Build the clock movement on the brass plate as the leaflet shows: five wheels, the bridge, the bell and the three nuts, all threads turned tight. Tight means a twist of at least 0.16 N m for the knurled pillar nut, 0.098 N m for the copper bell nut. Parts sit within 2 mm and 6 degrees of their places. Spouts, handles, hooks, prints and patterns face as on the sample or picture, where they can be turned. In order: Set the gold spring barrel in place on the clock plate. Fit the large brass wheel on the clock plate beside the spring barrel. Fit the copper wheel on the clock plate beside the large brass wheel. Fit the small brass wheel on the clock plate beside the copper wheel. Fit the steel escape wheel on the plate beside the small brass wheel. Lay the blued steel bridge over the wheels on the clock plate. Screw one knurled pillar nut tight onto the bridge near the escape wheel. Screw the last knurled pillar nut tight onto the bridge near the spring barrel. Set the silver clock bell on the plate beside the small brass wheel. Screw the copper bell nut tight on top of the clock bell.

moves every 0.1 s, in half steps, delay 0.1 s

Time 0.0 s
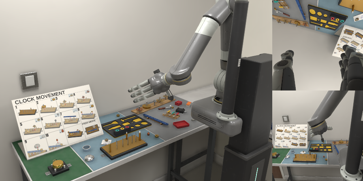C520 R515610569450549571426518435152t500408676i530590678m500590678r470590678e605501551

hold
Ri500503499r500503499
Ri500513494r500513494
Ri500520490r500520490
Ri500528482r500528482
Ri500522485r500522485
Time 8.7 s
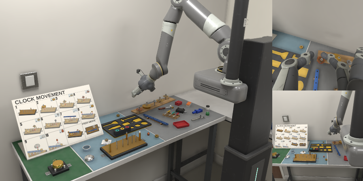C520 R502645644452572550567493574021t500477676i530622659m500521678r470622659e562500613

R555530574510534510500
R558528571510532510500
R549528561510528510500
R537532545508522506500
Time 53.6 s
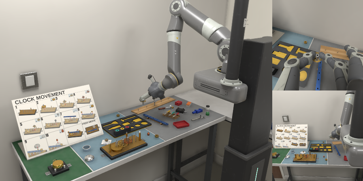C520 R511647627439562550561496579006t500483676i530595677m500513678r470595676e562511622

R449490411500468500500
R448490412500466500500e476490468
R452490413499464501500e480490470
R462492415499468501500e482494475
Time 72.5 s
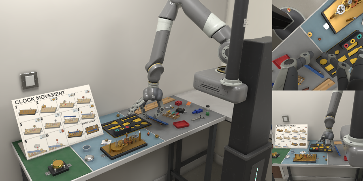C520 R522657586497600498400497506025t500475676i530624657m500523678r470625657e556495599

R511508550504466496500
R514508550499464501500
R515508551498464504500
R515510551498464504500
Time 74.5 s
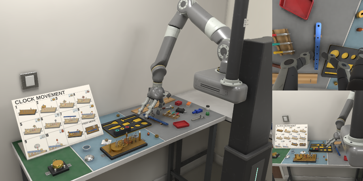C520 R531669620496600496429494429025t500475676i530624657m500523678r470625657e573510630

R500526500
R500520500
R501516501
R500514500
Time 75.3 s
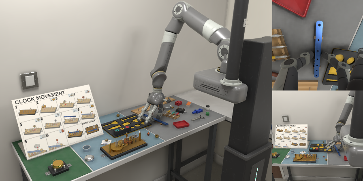C520 R531677620496600496429494429025t500475676i530624657m500523678r470625657e568516630

hold
R500500500t500505500m500494500
hold
hold
Rt500505500m500494500
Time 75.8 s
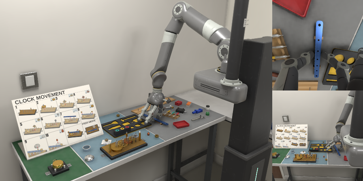C520 R531678620496600496429494429019t500478676i530624657m500519678r470625657e567516630

Rt500500501m500498499
Rt500506497i500497502m500488495r500497502
Rt500513494i500493506m500478489r500493506
Rt500519492i500493506m500471486r500493506
Rt500518492i500492506r500492506
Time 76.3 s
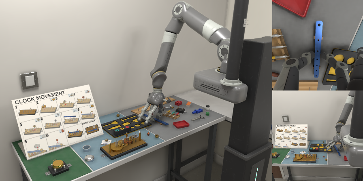C520 R531678620496600496429494429013t500480676i530622659m500517678r470622659e567516630

Ri500492506r500492506
Ri500492506r500492506
Ri500492505r500492505
Ri500492505r500492505
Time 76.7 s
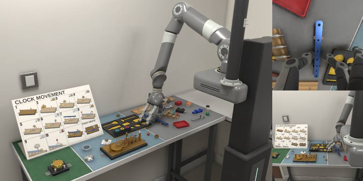C520 R531678620496600496429494429012t500481675i530613667m500516677r470613666e567516630

R500490500i500492505r500492505
R500474500i500492505r500492505
R500452500i500492504r500492504
R501432499i500495502r500495502
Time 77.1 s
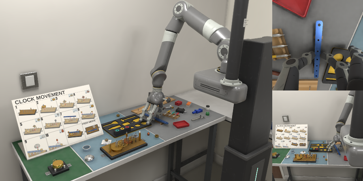C520 R531676620496600496429494429012t500481675i530604672m500516677r470605672e569514630

R496428490500504500500
R489438480500510500500i500497501r500496501e525458485
R480458467500518500500e502470479
R473474457500528500500e478478468
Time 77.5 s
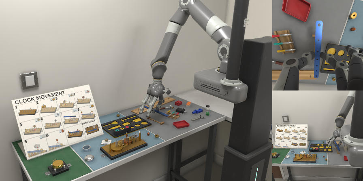C520 R530661618496600496427494432012t500481675i530598675m500516677r470597675e576503628

R468482451500536500500e463482458
R465486445499536499500e458484452
R465490442499536499500e456488450
R465490439500536500500e459488450
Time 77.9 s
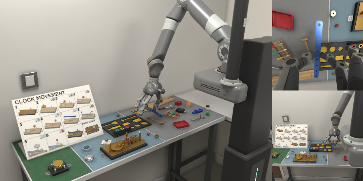C520 R524656607495600497413495452012t500481675i530596676m500516677r470594676e569499619

R467488441500536500500
R465488442500536500500
R465490442499536501500
R465490442499536501500
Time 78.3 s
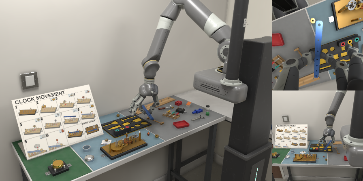C520 R516654594495600499403495478012t500481675i530596676m500516677r470594676e561496607

R464490444500536500500
R464492444500536500500
R465496442500534500500
R465498442500534500500
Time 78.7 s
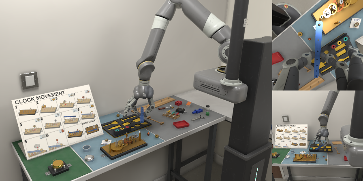C520 R508653582495600500400495506012t500481675i530596676m500516677r470594676e554495596

R465498442500536500500
R465500442501536501500
R465502442501536501500
R465502442500536500500
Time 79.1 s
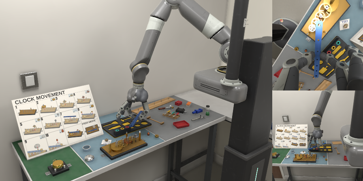C520 R500653569495600502406495533012t500481675i530596676m500516677r470594676e547496584

R465502442500536500500e476514460
R465502442499536501500e479514457
R465502442499534501500e480514453
R465502442500534500500e480516453
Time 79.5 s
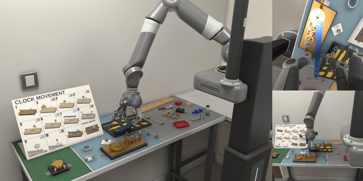C520 R492653556496600503419495558012t500481675i530596676m500516677r470594676e542499574

R466502446501534501500e483516456
R472502452501532501500
R480508464499524501500
R488518481
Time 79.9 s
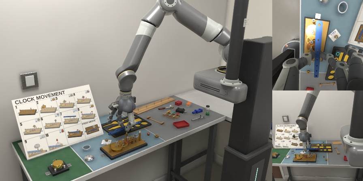C520 R485654544497600505436494577012t500481675i530596676m500516677r470594676e538503564

R496520496
hold
R501500501
hold
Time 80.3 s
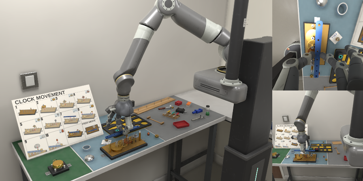C520 R483658542496600504440495580012t500481675i530596676m500516677r470594676e536506562

hold
hold
R506502495t500518492i500499501m500474488
R510504488501502499500
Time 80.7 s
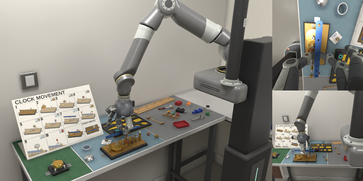C520 R484658542496600504440495580012t500481675i530596676m500516677r470594676e536506562

R512506483
R512506483
R509506489
R504506496
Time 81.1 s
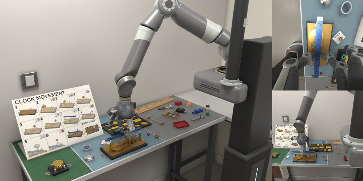C520 R486659539497600505440494580012t500481675i530595677m500516677r470594676e535506559

R501506499
R500506500
R500506500
R501506501
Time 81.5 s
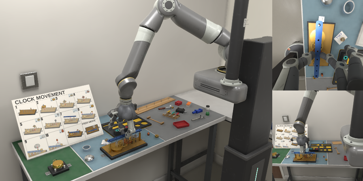C520 R486661538497600505440494580012t500481675i530595677m500516677r470594676e535507558

R501506501
R500508500
R500510500
R500510500
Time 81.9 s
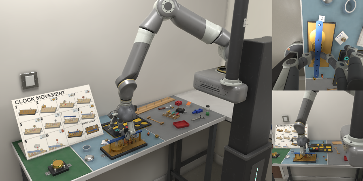C520 R486663538497600505440494580012t500481675i530595677m500516677r470594676e534509558

hold
hold
hold
Rt500513495m500479492
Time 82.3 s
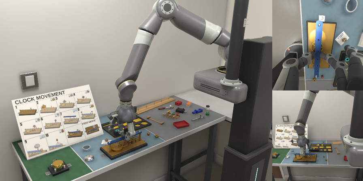C520 R486664538497600505440494580012t500481675i530595677m500516677r470594676e533510557

R500500500t500505499m500493498
Rt500499500m500501500
Rt500498500m500502500
Rt500497500m500503500
R501502501
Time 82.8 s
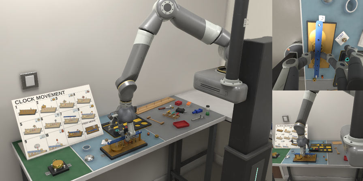C520 R486664538497600505440494580016t500479675i530595677m500518678r470594676e533510557

Ri500504498m500502500r500504498
Ri500507496r500507497
R500496500i500517491r500515492
R500482500t500499500i500519489m500501500r500521488
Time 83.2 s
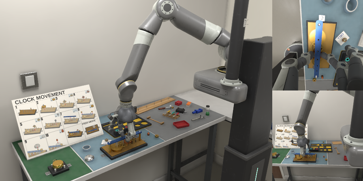C520 R486664538497600505440494580020t500477676i530597675m500521678r470597675e533510557

R500464500t500496500i500517489m500504500r500519488
R503442500t500495500i500513490m500505500r500515489
R504432502500498500500i500509492r500509493
R508446506500488500500i500508493r500506495
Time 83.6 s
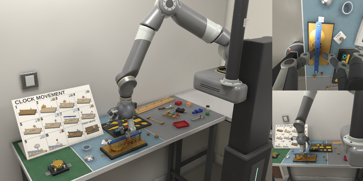C520 R487657538497600505441494580025t500475676i530617664m500524678r470618662e537504558

R514466512499480499500
R516484515500472497500
R518492513500464497500
R522498515499462499500i500503497
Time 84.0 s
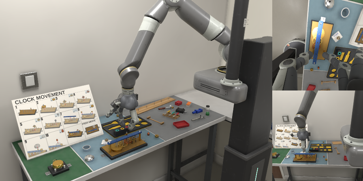C520 R489648540496600504430495571030t500472676i530622659m500526678r470624657e542498563

R523502516499464499500
R525504518500464500500
R523502516500462500500
R525502515499462499500
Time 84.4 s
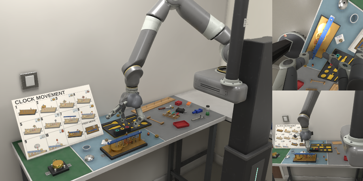C520 R494648544496600503412495548030t500472676i530622659m500526678r470624657e543496568

R525502518499464499500e506498533
R522502518500464500500e507498531
R523502516501464499500e508498526
R523502516500464497500e508498523
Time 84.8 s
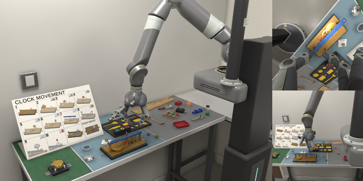C520 R499649547496600501402496521030t500472676i530622659m500526678r470624657e545495574

R523504516499464499500e508498523
R523504516499464499500e508500526
R525504518501462499500e506500524
R522504518501462499500e508500523
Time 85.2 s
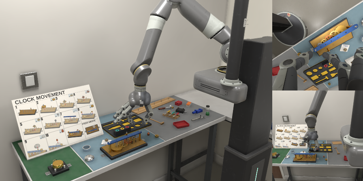C520 R504650551497600500400497493030t500472676i530622659m500526678r470624657e547494579

R523506516499464499500
R523506516499464499500
R525506518501464499500
R523506516501464499500
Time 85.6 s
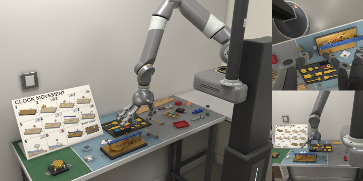C520 R509651555497600499407497464030t500472676i530622659m500526678r470624657e549495584

R523508516500464500500
R523508516500462500500
R523508516501462499500
R523508516501464499500
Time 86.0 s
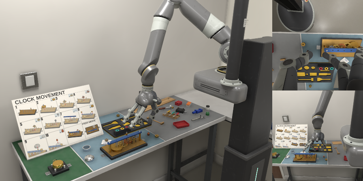C520 R514652558498600499418498442030t500472676i530622659m500526678r470624657e550495587

R523508516501464499500
R525508518501464499500
R525508518500464500500
R522508518500464500500
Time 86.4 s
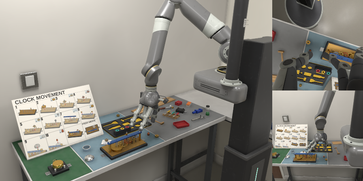C520 R520654562499600499441499419030t500472676i530622659m500526678r470624657e551495590

R523508516501464499500
R522508515501464499500
R522508515500462500500
R521510513500462500500
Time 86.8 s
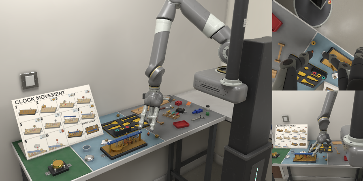C520 R525656566500600499466499406030t500472676i530622659m500526678r470624657e552495593

R517514512501466499500
R514528509501478499500
R510542507500490500500e469528490
R507544504e468532492
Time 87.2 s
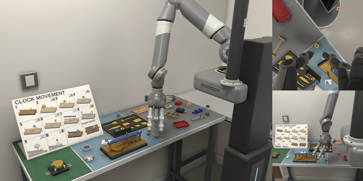C520 R529660568500600500490500401030t500472676i530622659m500526678r470624657e550497593

R501534501e475528493
R500518500e486516497
hold
hold
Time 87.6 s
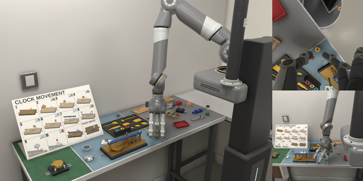C520 R529667569500600499491499400030t500472676i530622659m500526678r470624657e545503592

R501500501
hold
hold
R500510500
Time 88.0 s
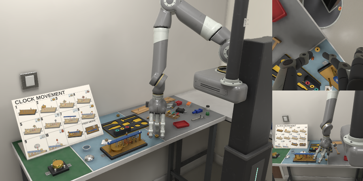C520 R530668569500600500491500400030t500472676i530622659m500526678r470624657e545503592

R501522499
R501530499
R499532499
R500528500
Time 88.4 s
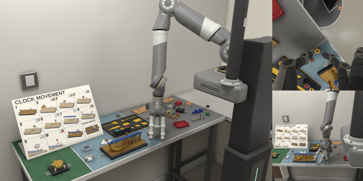C520 R530672569500600500491500400030t500472676i530622659m500526678r470624657e542507593

R500520500
R500516500
R501514499
R500510500
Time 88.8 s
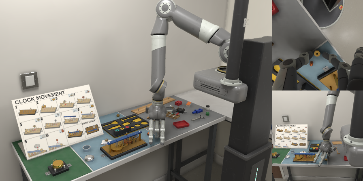C520 R530677568500600500491500400030t500472676i530622659m500526678r470624657e540513595

R500506500
hold
Rt500504500i500502498m500495500
hold
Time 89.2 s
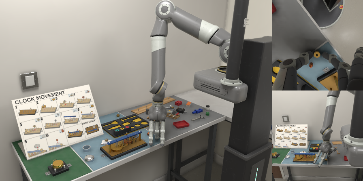C520 R530678568500600500491500400030t500472675i530622659m500526678r470624657e539514595

hold
R500504500500500500500t500504500i500503497m500495500
Rt500504500m500495500
hold
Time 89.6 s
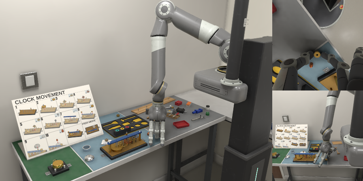C520 R530678568500600500491500400022t500475675i530621660m500521678r470624657e539514595

Rt500499500m500499500
Rt500502499i500502498m500495498r500498502
Rt500504498i500498501m500493497r500493506
Rt500504499i500495504
Rt500504499i500495504m500494498r500492506
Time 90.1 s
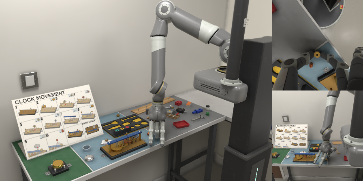C520 R530678568500600500491500400019t500476675i530619662m500518678r470623659e539514595

R501502499i500497502r500492506
Ri500498501r500492506
Rr500492505
Rr500492505
